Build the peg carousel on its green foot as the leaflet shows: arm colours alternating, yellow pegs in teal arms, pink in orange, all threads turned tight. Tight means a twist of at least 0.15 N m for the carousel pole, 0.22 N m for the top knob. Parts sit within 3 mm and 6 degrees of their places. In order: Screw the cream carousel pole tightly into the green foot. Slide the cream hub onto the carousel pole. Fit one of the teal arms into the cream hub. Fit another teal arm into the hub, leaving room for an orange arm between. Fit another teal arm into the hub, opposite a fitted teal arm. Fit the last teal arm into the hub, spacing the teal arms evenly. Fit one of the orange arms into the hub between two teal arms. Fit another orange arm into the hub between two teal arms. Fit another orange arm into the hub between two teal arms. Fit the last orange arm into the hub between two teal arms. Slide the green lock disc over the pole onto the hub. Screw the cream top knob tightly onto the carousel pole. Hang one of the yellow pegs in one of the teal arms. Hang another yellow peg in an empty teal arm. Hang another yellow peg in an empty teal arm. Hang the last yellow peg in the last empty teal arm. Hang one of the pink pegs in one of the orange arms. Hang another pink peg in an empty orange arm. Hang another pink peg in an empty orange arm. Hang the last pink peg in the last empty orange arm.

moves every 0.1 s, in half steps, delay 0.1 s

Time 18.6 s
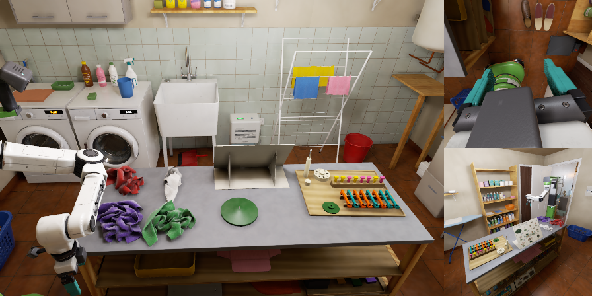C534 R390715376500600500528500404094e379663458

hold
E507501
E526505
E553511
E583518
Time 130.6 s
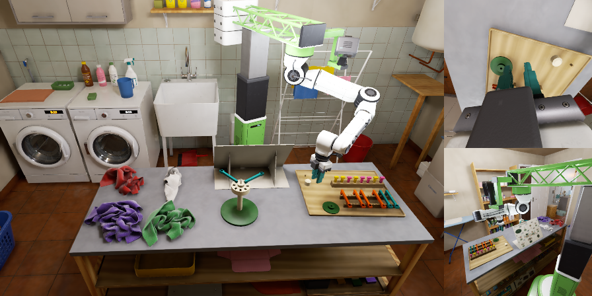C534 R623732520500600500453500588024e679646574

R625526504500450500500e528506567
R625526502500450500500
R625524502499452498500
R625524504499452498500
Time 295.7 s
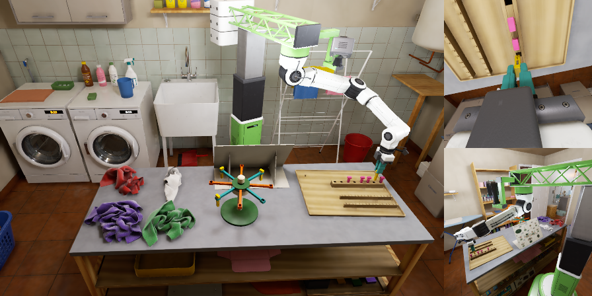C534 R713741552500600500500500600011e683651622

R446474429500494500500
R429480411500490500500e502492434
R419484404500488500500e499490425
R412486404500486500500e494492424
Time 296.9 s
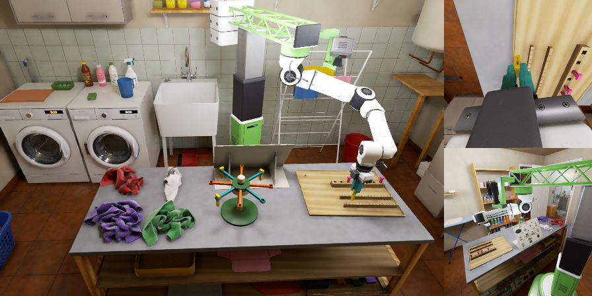C534 R657730499500600500472500596011e675647578

R386476440498484501500e455498424
R382476448500484500500e451494427
R382472452500484500500e450488430
R381468456500486500500e447484433
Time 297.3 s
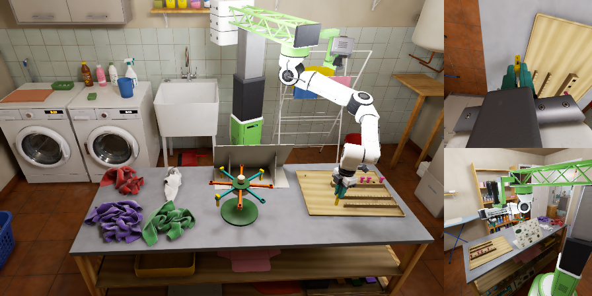C534 R632725486500600500461500592011e666646561

R379466463501486502500e444484436
R376464468501484502500
R378464472500484500500
R377464477500484500500
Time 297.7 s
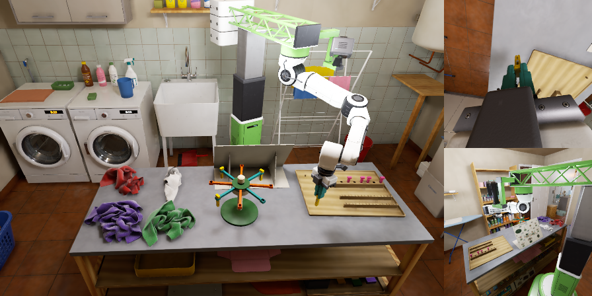C534 R606718478500600500451500587011e653643547

R376462481498484501500e428484447
R374462488498486501500e422480447
R374464492500486500500e420482454
R375466496500486500500e414480456
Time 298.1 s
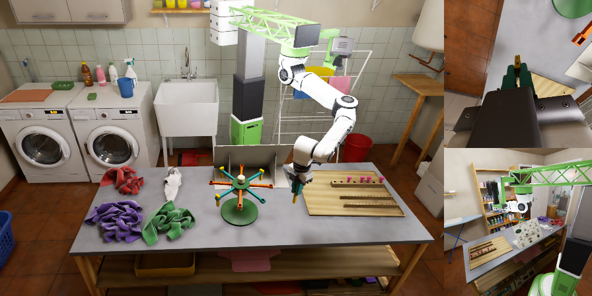C534 R579710475500600500441500581011e637640535

R377466498500488500500
R389474502500492500500
R409484504
R441500504
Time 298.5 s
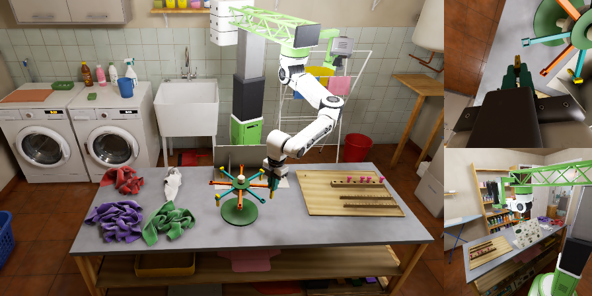C534 R554704475501600500435500576011e619637527

R468510504
R488510502
hold
hold
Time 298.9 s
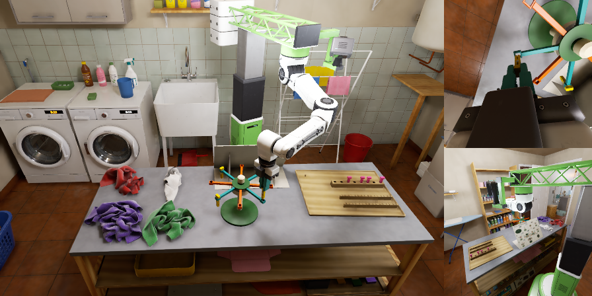C534 R548705475500600500435500576011e612638526

hold
R500502500500498500500
R501506502
R501510502
R503510501
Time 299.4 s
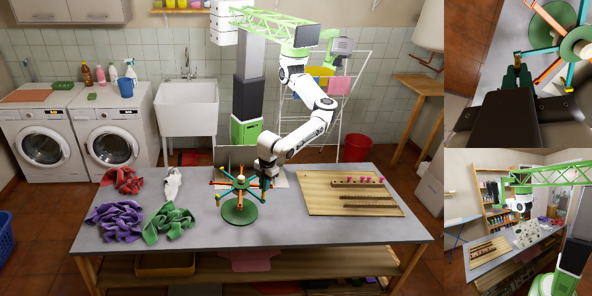C534 R548706475500600500434500576011e612638526

R503510501
R500508500
R498508501
R500510500
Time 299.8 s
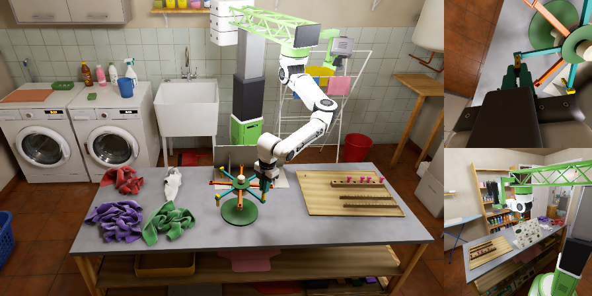C534 R548708475500600500434500576011e612640526

R501510502
R500510500e497498499
R500508500
hold
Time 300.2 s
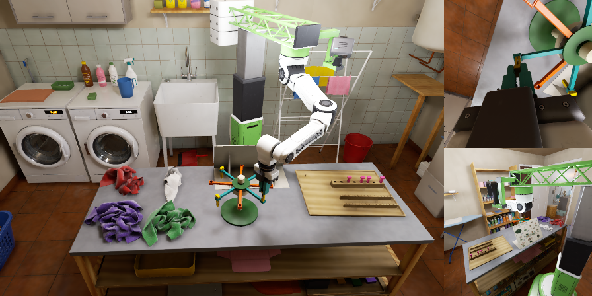C534 R548711475500600500435500576011e612641526

hold
hold
R500514500
R500528500
R501536502
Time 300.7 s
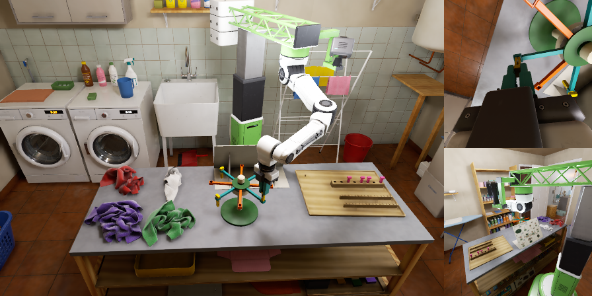C534 R548712475500600500434500576011e612641526

R499536503
R498532501
R500526500500500500515
R500514500
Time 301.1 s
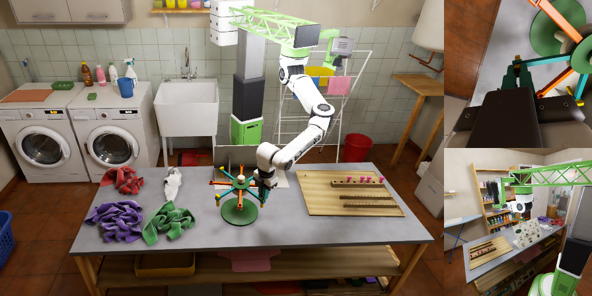C534 R548719475500600500434500576011e611646526

R500506500
hold
hold
hold
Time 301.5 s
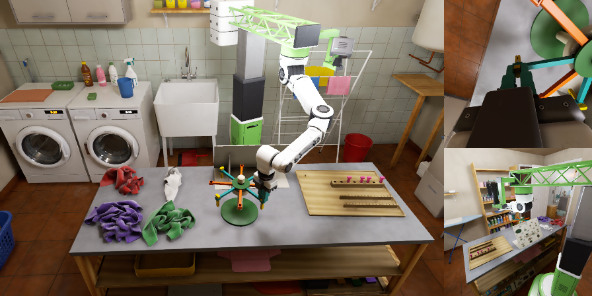C534 R548722475500600500434500575018e610647527

hold
hold
hold
R498480501
R501464502
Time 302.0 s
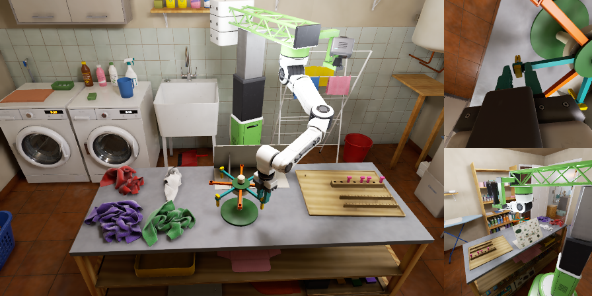C534 R548722475500600500434500575026e610647527

R513464508e524478503
R528476516500496500500e540482508
R554492531500486500500e566488516
R580504546500474500500
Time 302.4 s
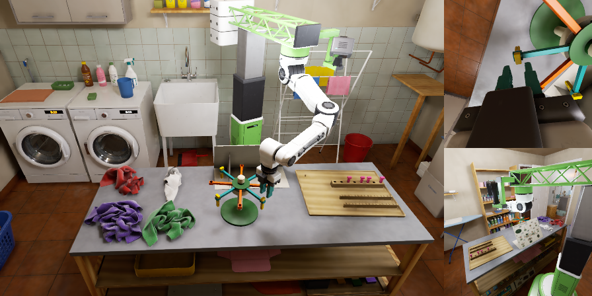C534 R552715478500600500433500574026e615643527

R599512559500456500500
R607520564500442500500e610512555
R610524568502434499500e606510562
R610524568502432499500e603514572
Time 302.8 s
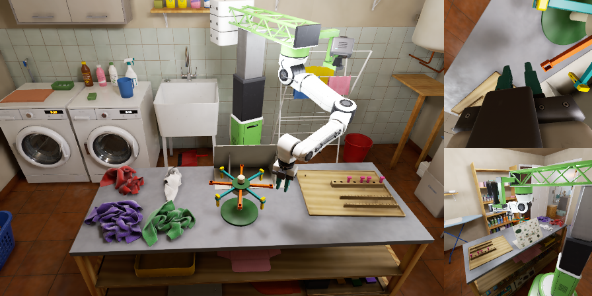C534 R573719490500600499411500546026e637644536

R609526566502434499500e597514578
R609524566501434502500e591514586
R611524565500432500500e585514594
R612524567502432499500e576516599
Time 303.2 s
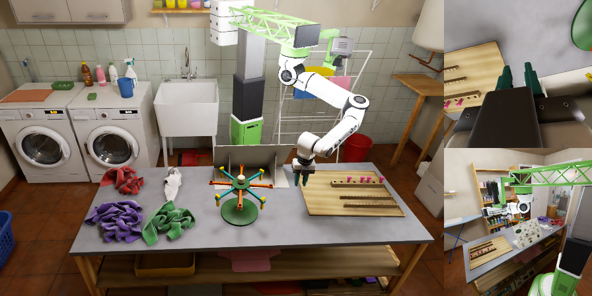C534 R597724505500600499400500497026e658647553

R609526566502434499500e569512604
R609526566502434499500e560512607
R609524566500434500500e551514614
R609524566500434500500e544512616
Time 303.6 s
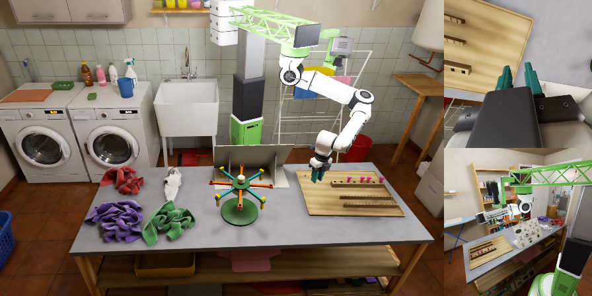C534 R621730519500600500414500449026e673650575

R610524568502434499500e535508615
R609524566502434499500e524512614
R609524566500434500500e515512611
R609524566500434500500e507512607
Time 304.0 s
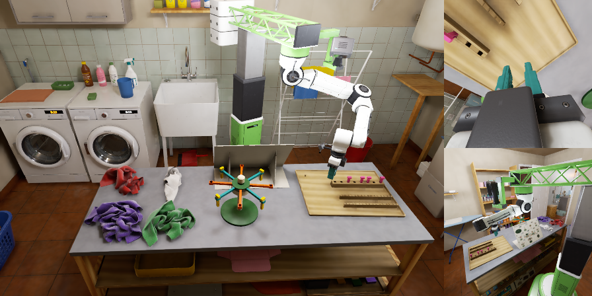C534 R645735533500600500449500414026e681653601

R609524566500436500500e500510599
R607528564500442500500e495510588
R594530556500458500500e493510570
R578530546502474499500e493510549
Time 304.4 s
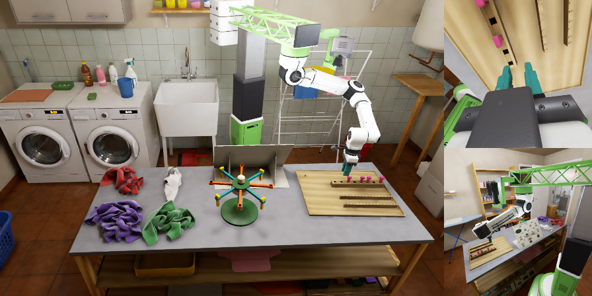C534 R668741547499600500492500400026e682655623

R550528530
R526524515499498498500
R508516506499500498500
hold
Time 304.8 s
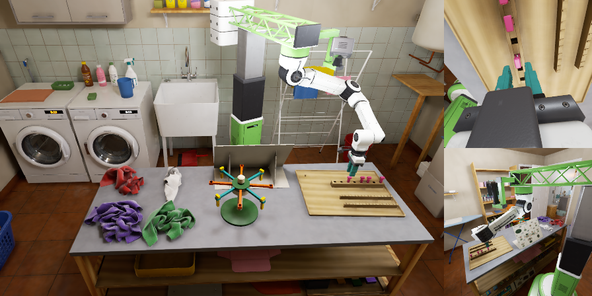C534 R678747553500600500500500400026e680658630

hold
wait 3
R499498498
hold
hold
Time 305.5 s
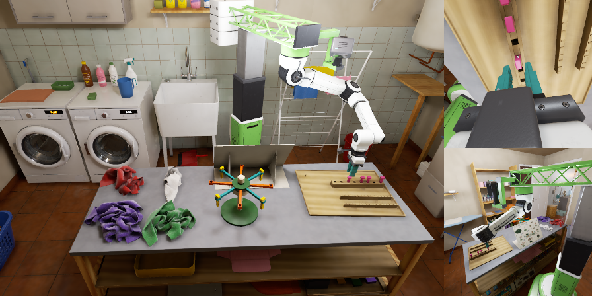C534 R678747553500600500500500400026e680658630

hold
R500518500
R500534500
R498532501
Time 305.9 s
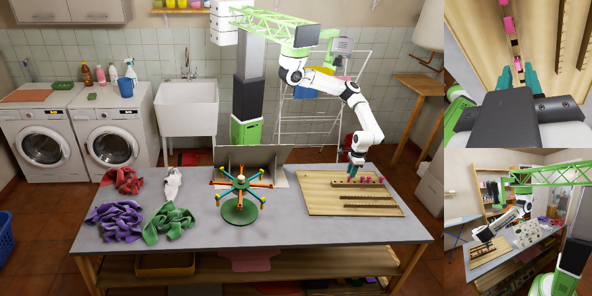C534 R678750553500600500500500400026e680659629

R501522502500500500474
R498512501
R500506500
hold
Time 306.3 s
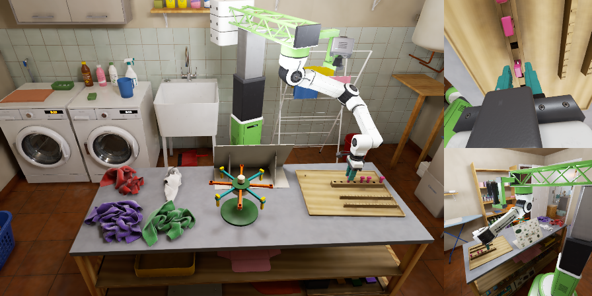C534 R678754553500600500500500400026e678662629

hold
hold
hold
hold
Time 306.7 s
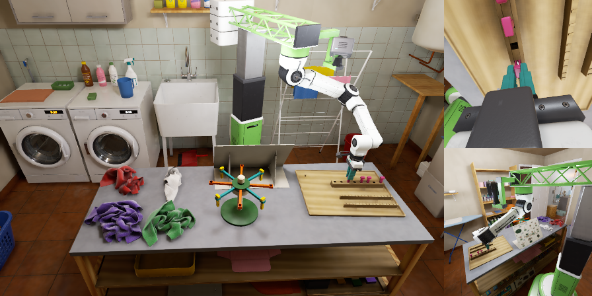C534 R678754553500600500500500400011e678662629

hold
R500480500
R500462500e509472503
R500450500
R496450501
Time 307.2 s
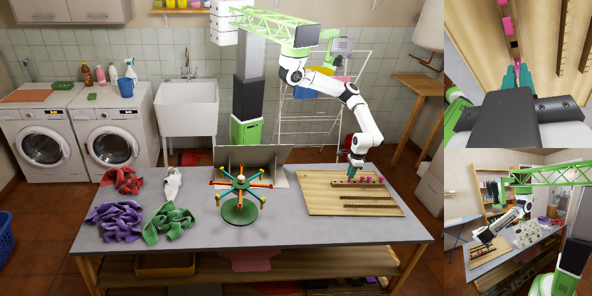C534 R678751553500600500500500400011e679660629

R490454501
R479458499
R451462493
R421464490e506488486
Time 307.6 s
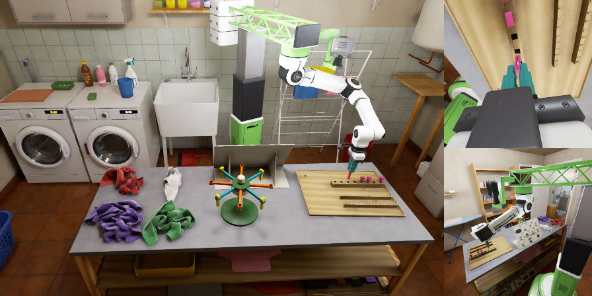C534 R675740553500600500500500400011e681654631

R398466489e506492473
R385466489e505498463
R378468487500502500500e502506449
R376468487500508500500e501510437
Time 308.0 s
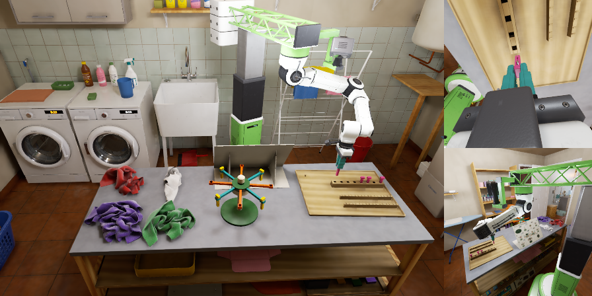C534 R658734551500600500500500400011e682653625

R376470487501536502500e501500420
R380470486501566502500
R382472487500588500500
R382472487500600500500e483478375
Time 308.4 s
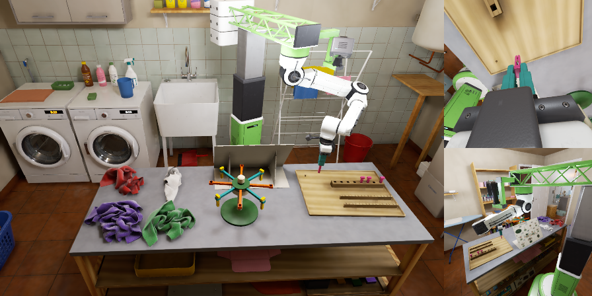C534 R629726547500600500474500403011e682653609

R382472487500606500500e474474368
R385472489501606502500e460476368
R385470489503606501500e446478366
R384470487500604500500e431474365
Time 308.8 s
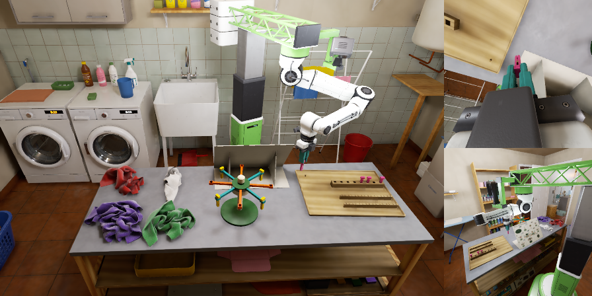C534 R606721545500600500419500441011e676648581

R384472487500604500500
R385472489500606500500
R384472487501606502500
R385472489501604502500e391470403
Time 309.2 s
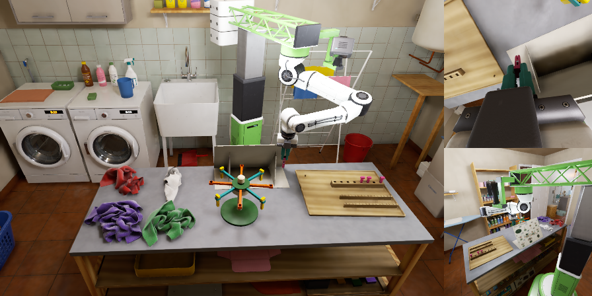C534 R578714542501600500404501526011e659643553

R384472487500604500500
R384470487498606501500
R384472487501604502500
R387474488501598502500e388476452
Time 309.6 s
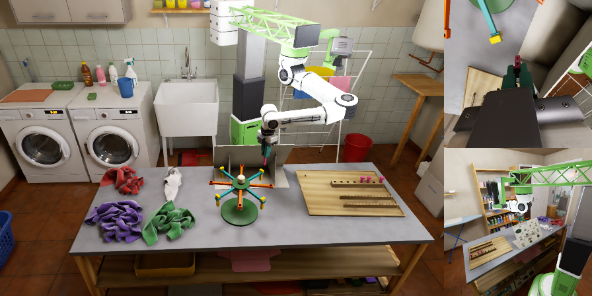C534 R553708539501600500451500587011e634637533

R398482491500574500500
R415490492498546501500
R443504493499522503500
R470512497
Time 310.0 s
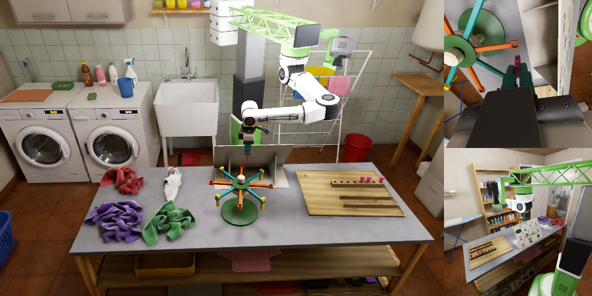C534 R531704537501600500505500600011e612634525

R489510499
hold
hold
hold
hold
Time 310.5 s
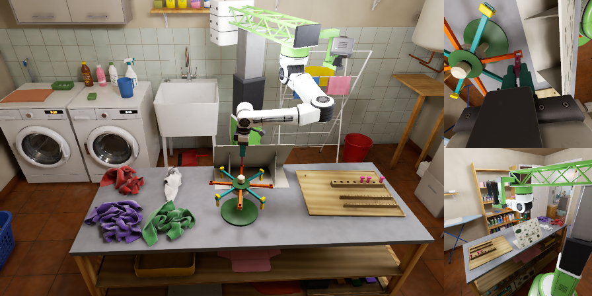C534 R527706536500600500508500600011e608636525

R500502500
R501506502
R501508502
R501508502500498500500
R500510500
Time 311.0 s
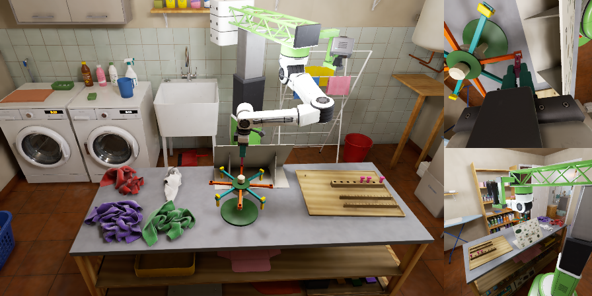C534 R527707537500600500507500600011e609637525

R500510500
R500510500
R500510500
R500510500
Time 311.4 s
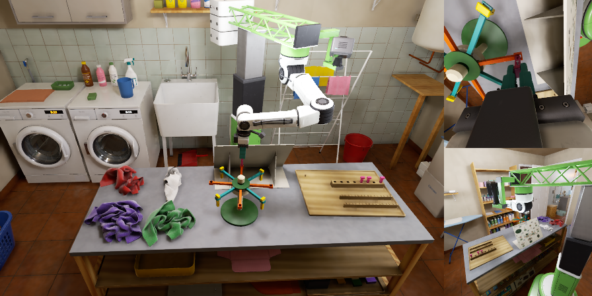C534 R527709537500600500507500600011e608638525

R500510500
R500508500
hold
hold
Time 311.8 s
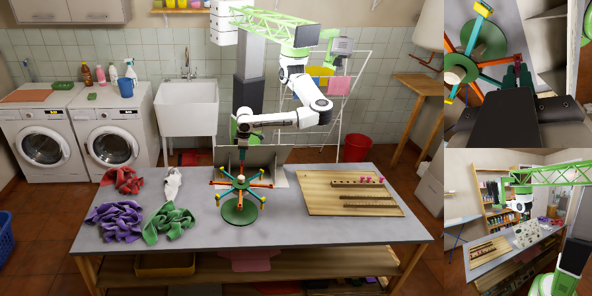C534 R527711537500600500507500600011e608640525

hold
R500514500e496498499
R500528500e492508501
R500536500
R500538500
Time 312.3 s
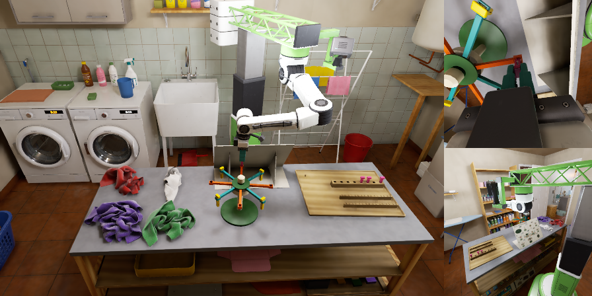C534 R527714537500600500507500600011e608640525

R500532500
R499524503500500500515
R499514503
R500506500
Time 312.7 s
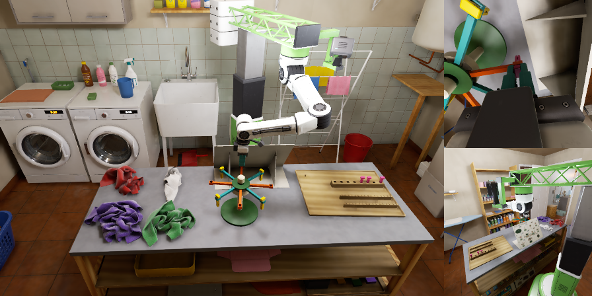C534 R527721537500600500507500600011e607645526

hold
hold
hold
hold
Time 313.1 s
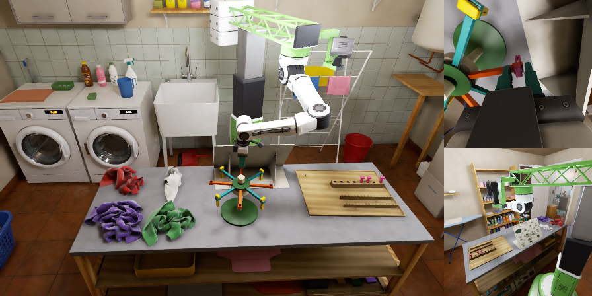C534 R527722537500600500506500600026e607645526

hold
R500482500
R503464501
R515462501500498500500
R535472504500492500500
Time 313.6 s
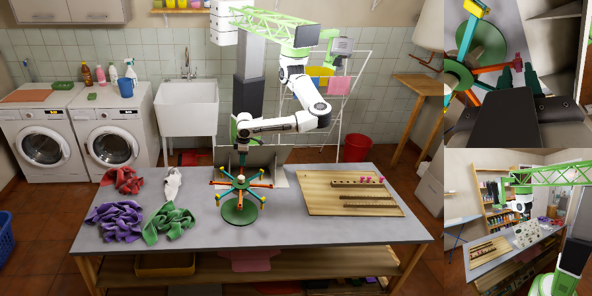C534 R528717537500600500506500600026e608643525

R567486506500472500500e568486514
R596494511500448500500e599492527
R619502512500422500500e619500544
R628508513502404499500
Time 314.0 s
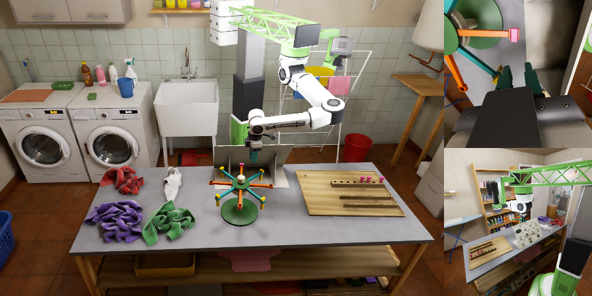C534 R544715538499600500478500598026e622641529

R630510513502394499500
R632512512501392497500e628516591
R633512514499394498500e622510606
R631512515500394500500e615508621
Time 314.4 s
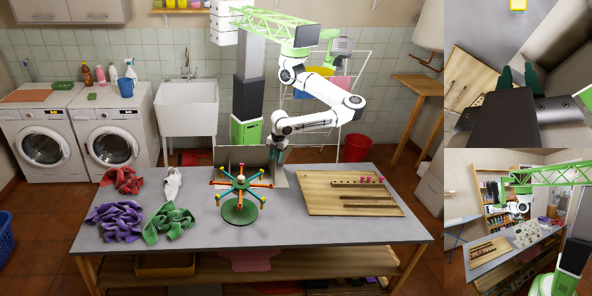C534 R573717541500600500415500553026e651644545

R630514513500394500500
R630516513502394499500
R630518513502394499500e572512645
R630522513500394500500e555508644
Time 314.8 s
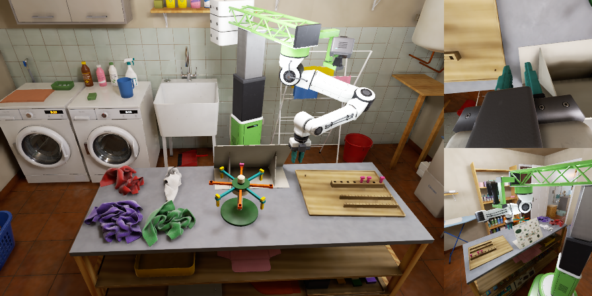C534 R601720544499600500403499477026e673647574

R630524513499394498500
R630526513501394497500
R628528513500394500500
R628530513500400500500e501520607
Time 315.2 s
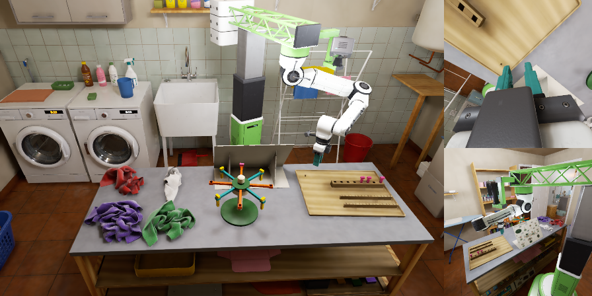C534 R629726546500600500449500414026e682650604

R628532513499422498500e497508583
R628532511499448498500
R628532511500474500500
R628530513
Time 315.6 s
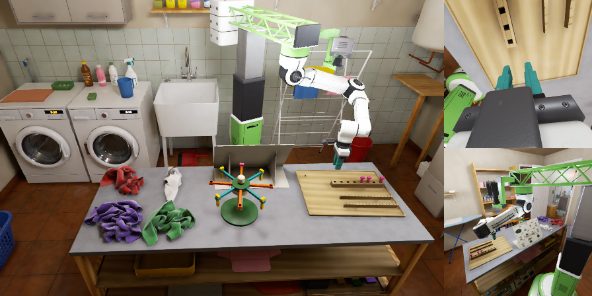C534 R657733549500600500499500400026e682653624

R626532514e497498524
R624534513e499498511
R611534511499500498500
R591534509
